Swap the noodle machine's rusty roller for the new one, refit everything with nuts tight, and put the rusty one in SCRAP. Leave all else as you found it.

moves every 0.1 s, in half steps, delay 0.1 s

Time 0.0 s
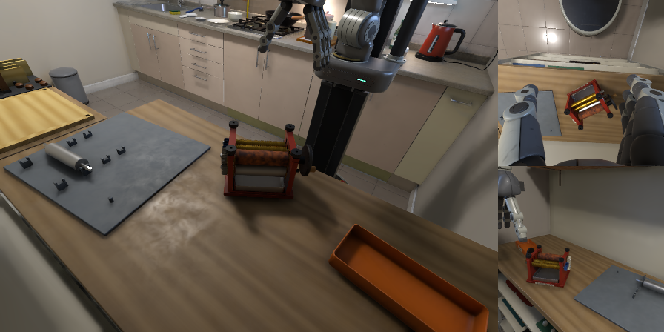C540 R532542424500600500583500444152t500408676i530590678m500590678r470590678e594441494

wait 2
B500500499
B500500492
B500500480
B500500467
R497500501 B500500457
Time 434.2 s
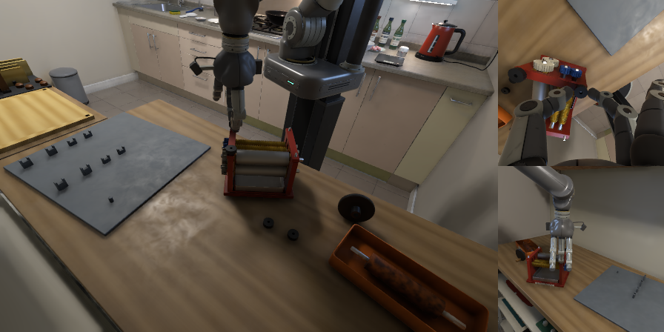C540 R495578392500600500477500597025t500474676i530622660m500522679r470624657e573461428

Rt500505500m500500499
Rt500508497i500502498m500486495r500498502
Rt500517493i500499501m500469487r500494505
Rt500526487i500495504m500455476r500493506
Rt500527487i500492506m500456475r500492506
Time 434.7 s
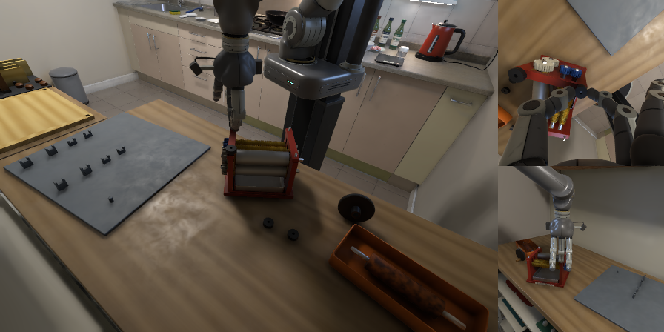C540 R495578392500600500477500597019t500478675i530621660m500520678r470623659e573461428

Ri500491507m500457476r500492506
Ri500492506r500492506
Ri500492505r500492505
Ri500496502r500492505
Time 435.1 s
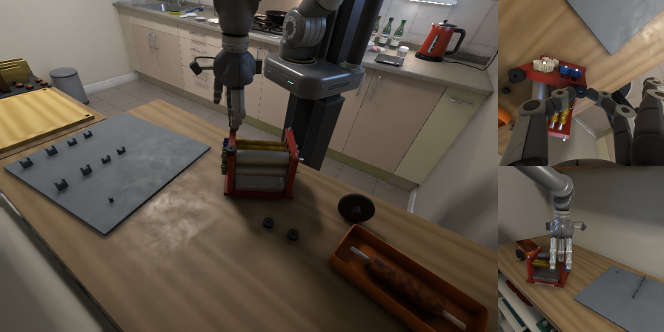C540 R494578392500600500477500597017t500478675i530612667m500519678r470613666e573461428

Ri500506495r500506496
Ri500515489r500515489
Ri500515488r500515488
Ri500512490r500512490
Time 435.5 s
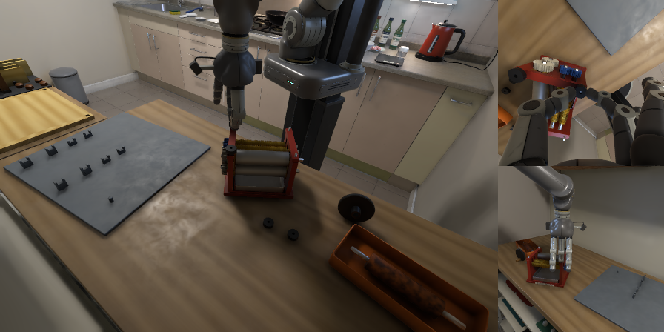C540 R494578392500600500477500597017t500478675i530614666m500519678r470615665e573461428

hold
hold
hold
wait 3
R500502500500516500500
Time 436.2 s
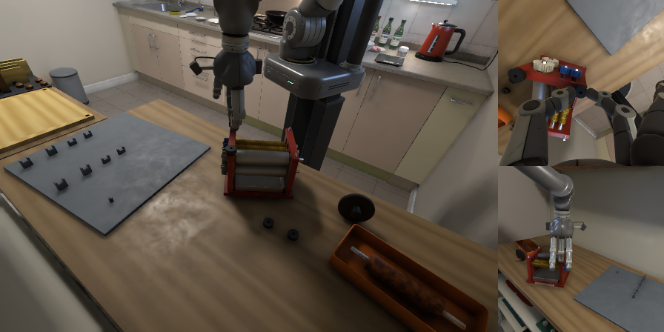C540 R494578392500600500477500597017t500478675i530626656m500519678r470627655e573461428

R500502500500532500500
R501502498500538500500
R501504498500536500500
R500504500500522500500
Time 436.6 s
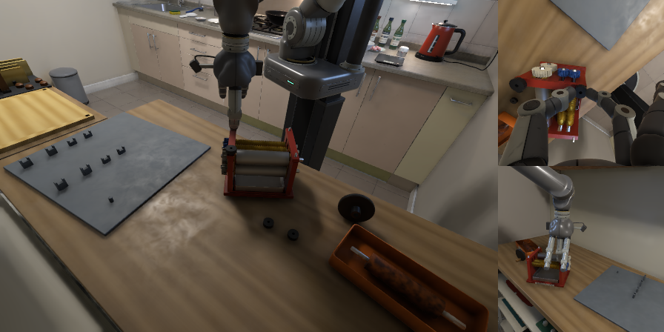C540 R495578392500600500497500600016t500479675i530626656m500518678r470627655e576464426

hold
hold
R500502500500510500500
R500502500500518500500
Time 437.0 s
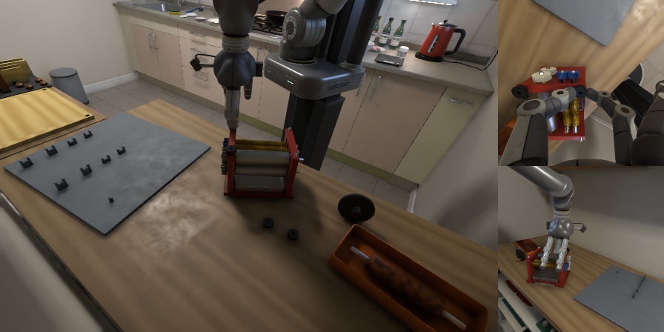C540 R495578392500600500506500600016t500479675i530626656m500518677r470627655e577465425

R501504498502520501500
R501504498502520501500
R500502500500514500500
hold
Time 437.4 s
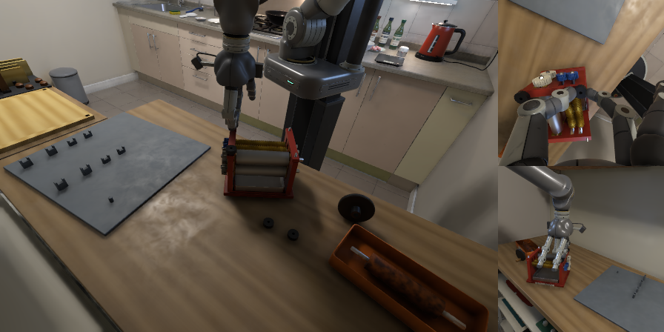C540 R495578392500600500519500598016t500479674i530626656m500518677r470627655e579468423

hold
Rt500513495m500477491
Rt500499500m500499500
Rt500498500m500501500
Rt500497500m500502500
